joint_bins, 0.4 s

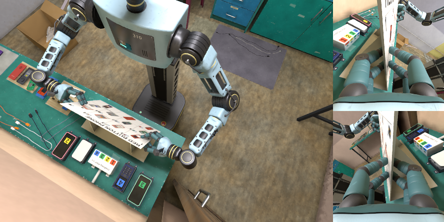R joints -4 48 -6 103 119 -75 34, 395 -176 988, 3 95 -30, 87 -18 -46, 0, tips 18 -6 130, 19 7 131, -19 9 131, -19 -5 130. L joints 1 46 -8 98 118 -80 33, 403 181 989, -2 -95 -30, -88 -13 46, 0, tips 18 6 130, 19 -8 131, -19 -9 131, -19 5 130. Torso joints 774. Base. Camera 480 335 1774, -29 -15 -95, -45 89 -1

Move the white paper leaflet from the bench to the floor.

128 128 128 129 128 129 128 0 128 128 128 128 128 128 128 128 128 128 128 128 127 128 128 128 128 128 128 0 128 128 128 128 128 128 128 128 128 128 128 128 128 127 133 133
